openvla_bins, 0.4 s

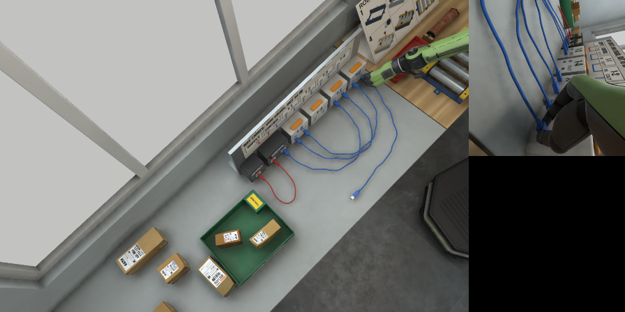R 555 -325 1720, -35 -17 92, -74 65 -16, 1, tips 15 35 124, 16 58 125, 7 45 63, -10 43 56. Base. Camera 1621, -15 -33 -93

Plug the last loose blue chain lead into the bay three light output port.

125 125 130 129 126 129 1 128 128 128 128 128 128 128 128 128 128 128 128 128 128 128
